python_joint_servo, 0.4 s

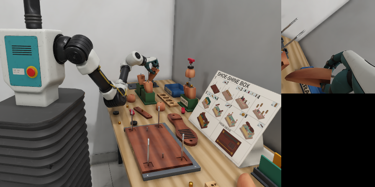R joints 32 17 93 -23 -61 22, 622 -443 182, 35 -45 -82, 79 -33 52, 29, tips 15 27 123, 24 70 125, 6 72 125, -10 43 56, -22 42 51. Torso joints 274. Base. Camera -861 -596 536, 93 16 -33, 16 -99 -1
arm.servo_j([0.559, 0.301, 1.629, -0.404, -1.071, 0.388])
arm.gripper.move(0.029)
arm.move_thumb(0.015, 0.027, 0.123)
arm.move_index(0.024, 0.070, 0.125)
arm.move_middle(0.006, 0.072, 0.125)
arm.move_ring(-0.010, 0.043, 0.056)
arm.move_little(-0.022, 0.042, 0.051)
torso.move(0.274)
base.move(0.000, 0.000, 0.000)

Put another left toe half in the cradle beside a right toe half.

arm.servo_j([0.443, 0.324, 1.909, -0.244, -1.140, -0.198])
arm.gripper.move(0.014)
arm.move_thumb(0.017, 0.050, 0.116)
arm.move_index(0.022, 0.055, 0.121)
arm.move_middle(0.006, 0.057, 0.120)
arm.move_ring(-0.011, 0.043, 0.056)
